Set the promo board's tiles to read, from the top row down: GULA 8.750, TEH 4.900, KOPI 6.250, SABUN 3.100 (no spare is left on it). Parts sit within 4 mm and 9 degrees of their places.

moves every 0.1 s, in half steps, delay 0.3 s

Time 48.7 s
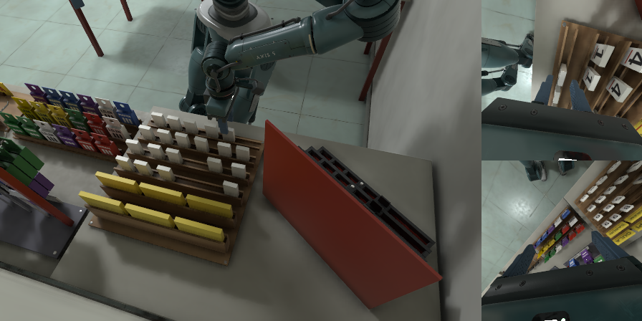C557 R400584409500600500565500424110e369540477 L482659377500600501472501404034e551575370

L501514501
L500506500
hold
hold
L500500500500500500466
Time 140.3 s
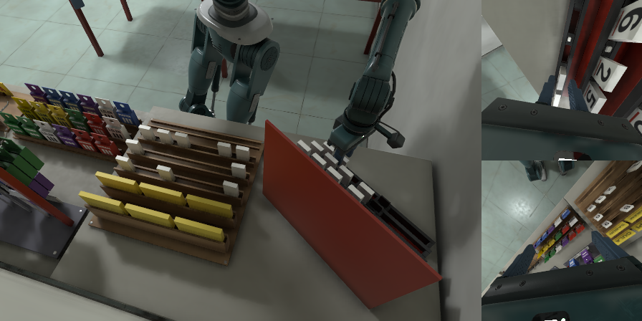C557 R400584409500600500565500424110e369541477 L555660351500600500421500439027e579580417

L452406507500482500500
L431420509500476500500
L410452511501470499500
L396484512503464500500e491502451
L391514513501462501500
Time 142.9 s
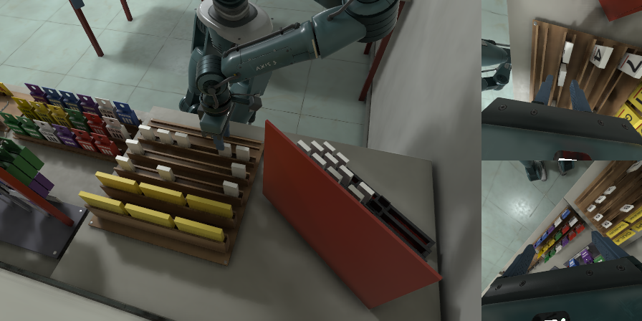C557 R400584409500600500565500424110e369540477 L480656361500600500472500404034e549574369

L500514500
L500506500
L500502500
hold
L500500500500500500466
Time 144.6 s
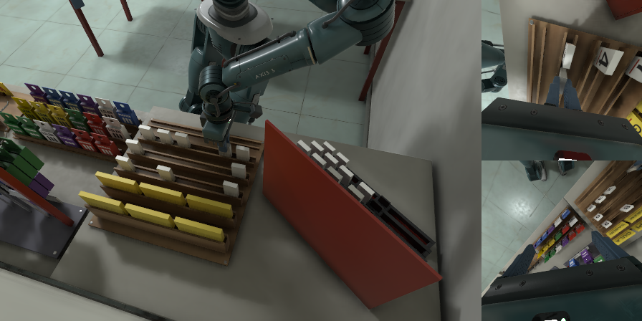C557 R400584409500600500565500424110e369540477 L480661361500600500472500404010e548575368

L550422508500506500500
L577444515500510500500e576508582
L595470518501514499500e577516597
L605488519501520499500
L607496518500524500500
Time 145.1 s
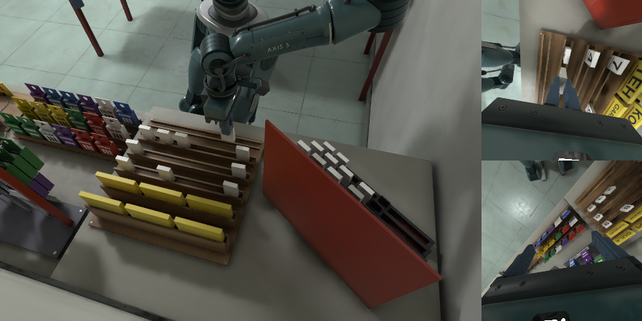C557 R400584409500600500565500424110e369540477 L485642362500600499470499405010e558573377

L607500518500528500500
L607502515500530500500e538496618
L608502505501532499500e526496604
L609500495500532500500e514492590
L606500481500530500500e508488565
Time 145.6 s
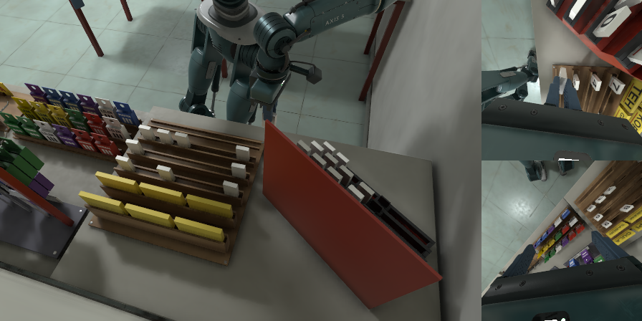C557 R400584409500600500565500424110e369541477 L512638367499600500453499412010e576575406

L602500467499530499500e503492538
L595502449499528499500e500500508
L586502435499524499500e499500483
L575508425500518500500e496502458
L568518421501512499500e494508448
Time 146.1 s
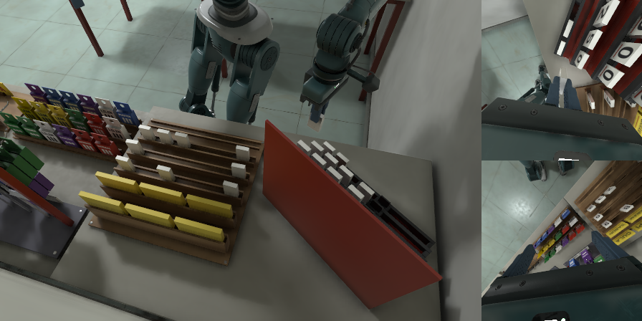C557 R400584409500600499565500424110e369541477 L540639364500600500431500428010e580573427

L553542432499506499500
L539564449
L522574471
L505572489
L500554497
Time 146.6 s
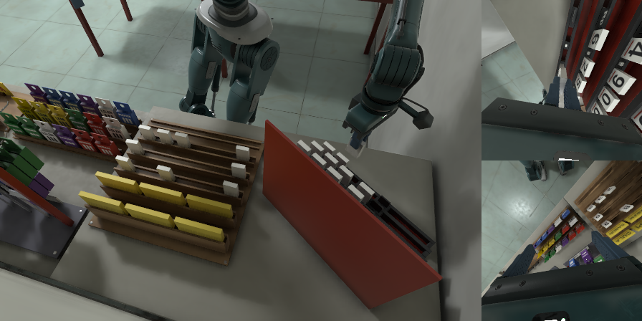C557 R400584409500600499565500424110e369540477 L560643346499600500421500439010e579575417

L500534500e497516492
L499516501
hold
hold
hold
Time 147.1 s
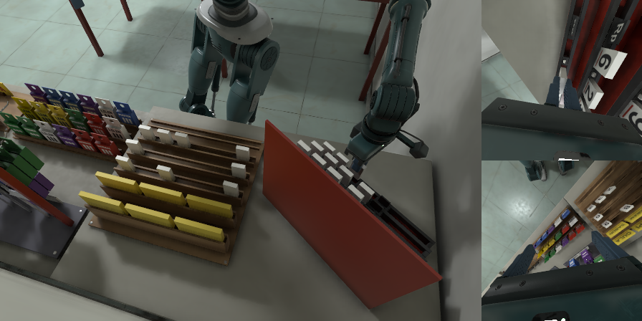C557 R400584409500600500565500424110e369540477 L563659342500600500421500439010e578578412

L499502499
L498506496
L498510496
L499512499
L500512500
L500510500
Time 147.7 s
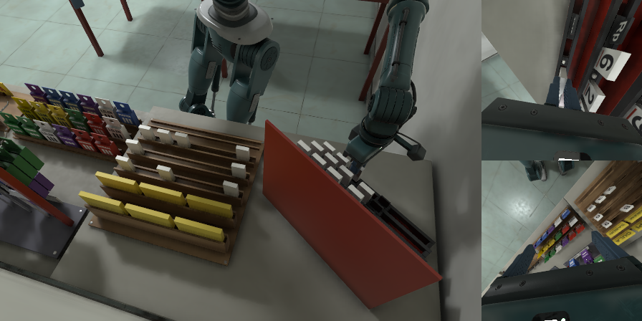C557 R400584409500600500565500424110e369540477 L562660342500600499421500439010e578579411

L500512500
L500512500
L500510500
L500506500
L500504500500502500517
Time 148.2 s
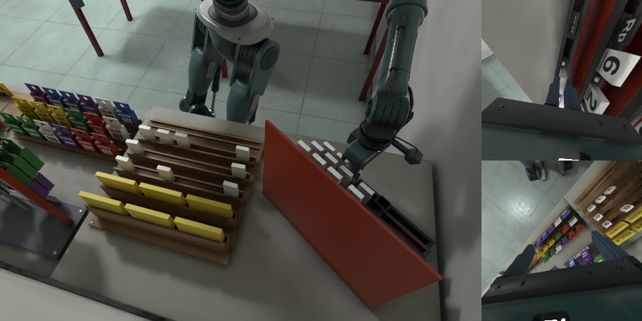C557 R400584409500600500565500424110e369540477 L562663342500600500421500439010e577580410

hold
hold
hold
hold
hold
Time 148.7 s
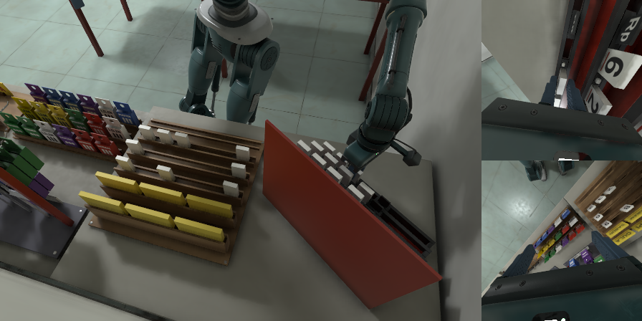C557 R400584409500600500565500424110e369540477 L562665342500600500421500439025e577580410

hold
L500486500
L497472503
L485464525
L470466549500498500507e511486544
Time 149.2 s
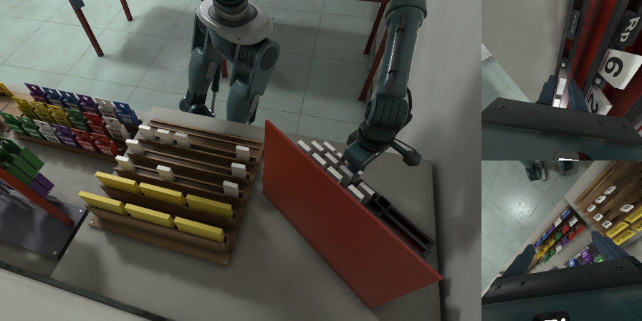C557 R400584409500600500565500424110e369540477 L562664342500600499421500439027e577580410

L457474575e512488558
L446484589501498501500e511490568
L438490595501494501500e507472556
L432496590500490500500e502442530
L417498573500484500500e499446499
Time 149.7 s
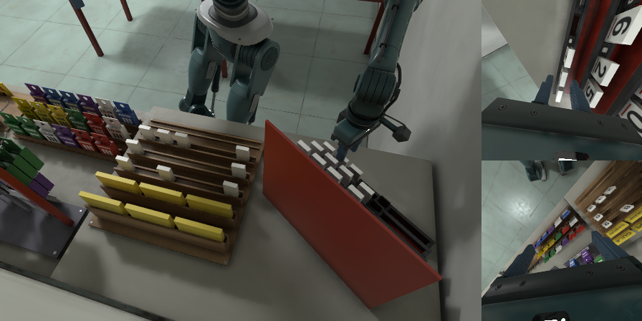C557 R400584409500600500565500424110e369541477 L555656354500600499421500439034e579577419

L400498554501480501500e496478472
L389498533501478501500e496510449
L387496518503474500500e492530427
L386496508503472500500
L385498502501472501500
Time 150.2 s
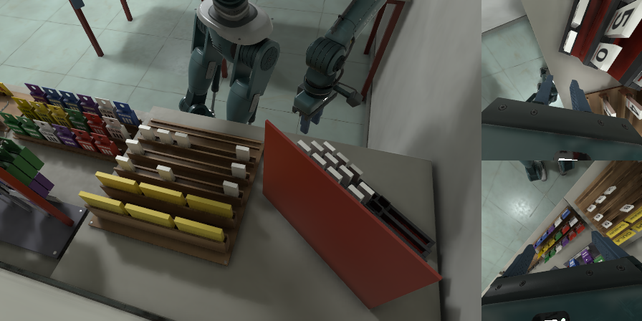C557 R400584409500600500565500424110e369541477 L533655373500600499430500429034e580567424

L385498499500472500500
L384498498500470500500
L384498498500472500500
L387498498500474500500
L385498497501476501500
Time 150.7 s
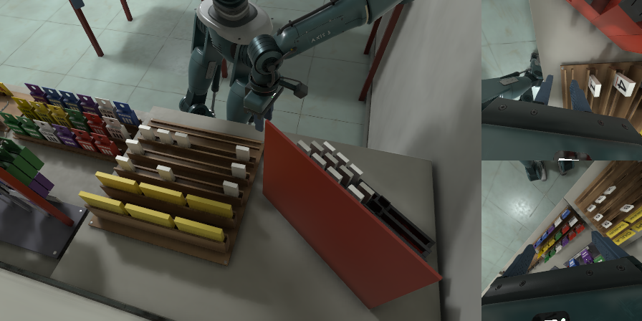C557 R400584409500600500565500424110e369540477 L503654374500600500449500414034e573574398

L384498498501480501500
L384498498500486500500
Re501500499 L384500498500490500500e369484432
L384500498e368482448
L385500497499498501500
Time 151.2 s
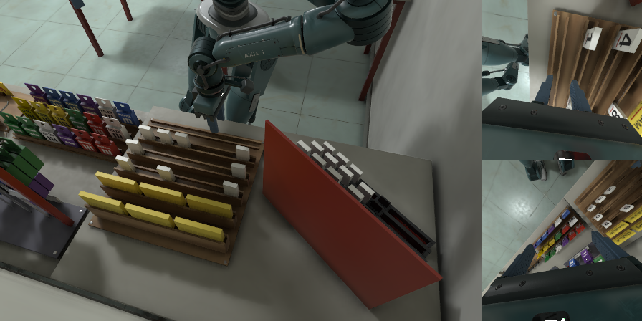C557 R400584409500600500565500424110e369540477 L473653374500600501468501405034e546574367

L397504499
L414506498
L441508499
L467510500
L487508499
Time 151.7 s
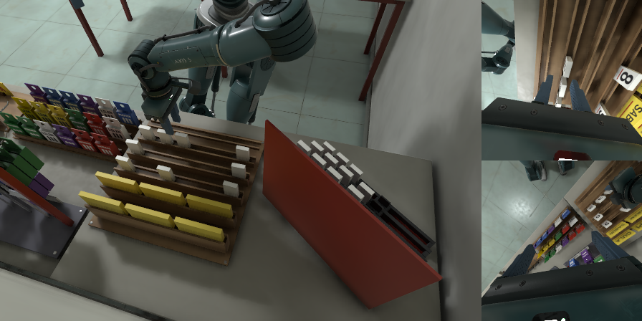C557 R400584409500600500565500424110e369540477 L444654374500600500471500404034e513571354

hold
hold
hold
L500508500
L499516501
L499524501
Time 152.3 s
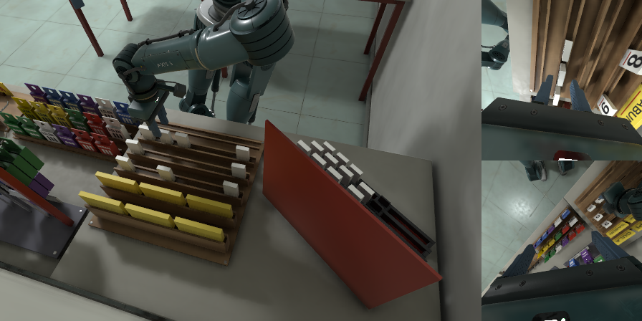C557 R400584409500600500565500424110e369540477 L437655373500600500471500404034e504572354

L500526500
L500522500
L500514500
L500506500
L500502500
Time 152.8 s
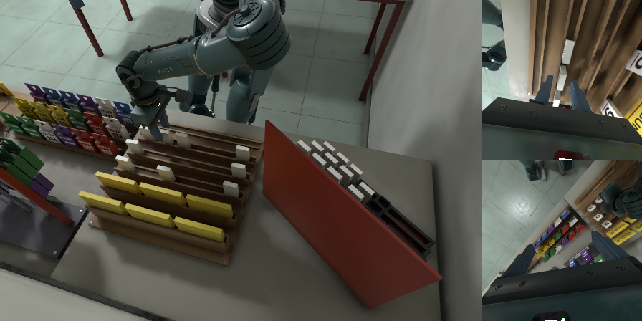C557 R400584409500600500565500424110e369540477 L437661374500600500471500404034e502574354

hold
L500500500500500500466
hold
hold
hold
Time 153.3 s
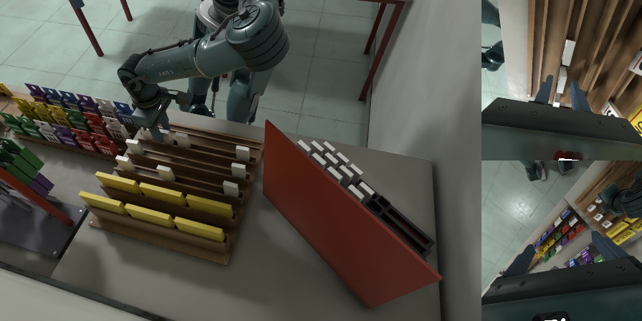C557 R400584409500600500565500424110e369540477 L437662374500600500471500404032e502575354

hold
hold
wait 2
L500486500
L500470500e507480498
L501442499e513470501
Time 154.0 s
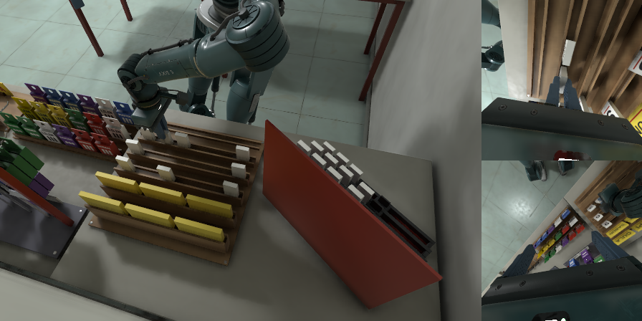C557 R400584409500600500565500424110e369540477 L437662374500600500471500404010e502575354

L508422500e530466500
L534418499e557468504
L564432499e582474509
L589454499501502499500
L603472498501506499500
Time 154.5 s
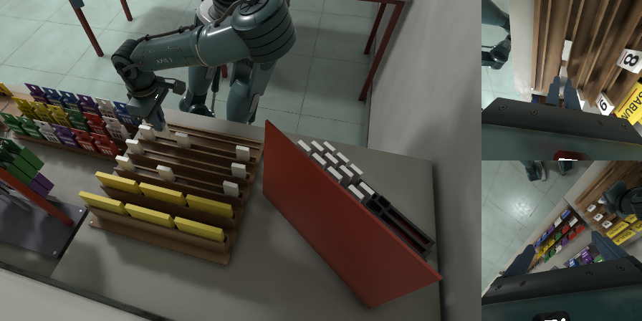C557 R400584409500600500565500424110e369540477 L438651373500600500471500404010e506570354

L610488499500510500500
L612496501500512500500
L612500501500514500500
L612502498501516499500
L612504498500518497500e614538601
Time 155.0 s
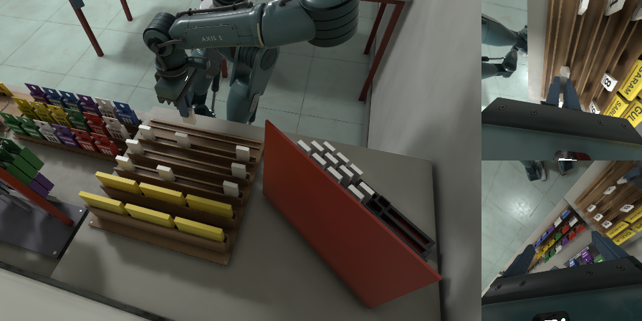C557 R400584409500600500565500424110e369540477 L461640373499600500467500405010e533569360

L612504498499520499500e604540617
L610504499500522500500e587534626
L612502498500522500500e575520633
L612504498500524500500e557514633
L612504495499524499500e541506626
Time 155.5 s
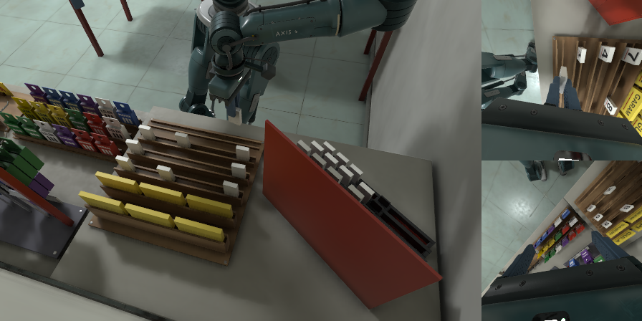C557 R400584409500600500565500424110e369540477 L490640373499600500453500412010e564578384

L611504489499524499500e526494610
L610504482501522499500e518490591
L607504471501522499500e511492568
L605504458499520499500e504492542
L599504447499518499500e502494516
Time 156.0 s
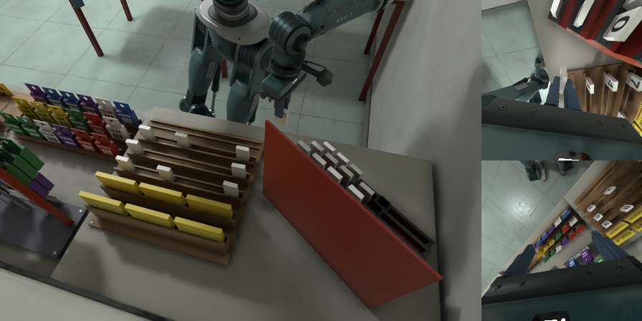C557 R400584409500600499565500424110e369540477 L520641371500600500436500423010e579581418

L591504438499516499500e498498487
L584504425500514500500e497498465
L575506417500510500500e496498449
L571508413499506499500e492500441
L567514412e488506437
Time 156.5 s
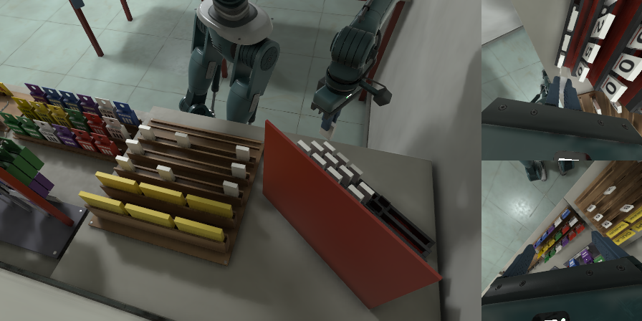C557 R400584409500600499565500424110e369540477 L547642360500600501424500435010e580580427

L562528416e484508430
L556542426e481510433
L538556448e483514451
L519562471
L505552489
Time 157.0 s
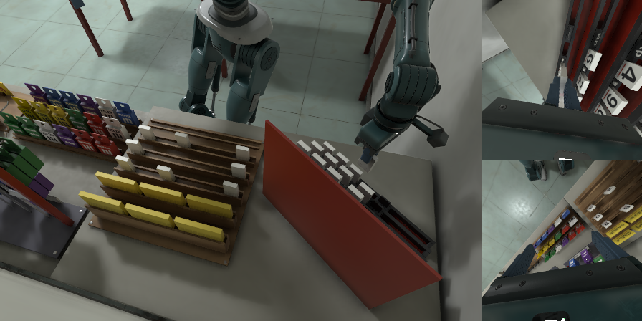C557 R400584409500600499565500424110e369540477 L566646338499600501421500439010e577580411

L500534497
L500516500
L500504500
hold
hold
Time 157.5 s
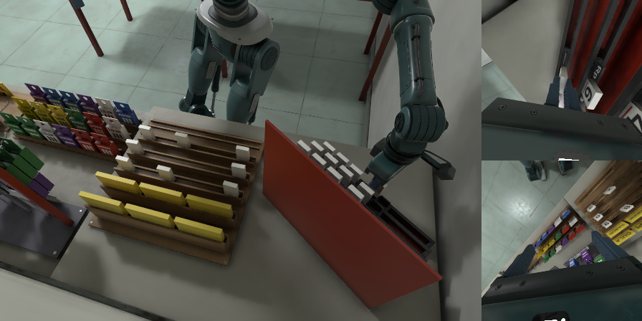C557 R400584409500600499565500424110e369540477 L571659331500600500421500439010e574583403

L499502501
L497506503
L497510503
L499510501
L500510500
L500512500
L500512500
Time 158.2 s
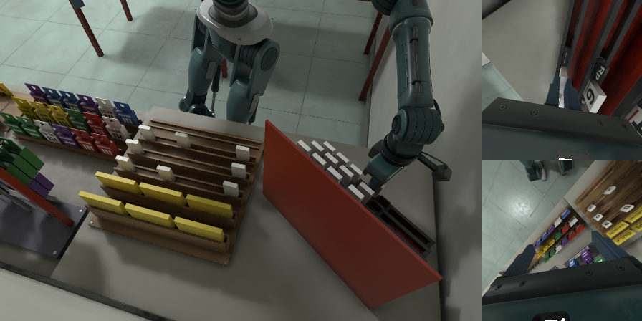C557 R400584409500600500565500424110e369540477 L571661331500600500421500439010e574583403

L500512500
L500510500
hold
L499502499500502500517
hold
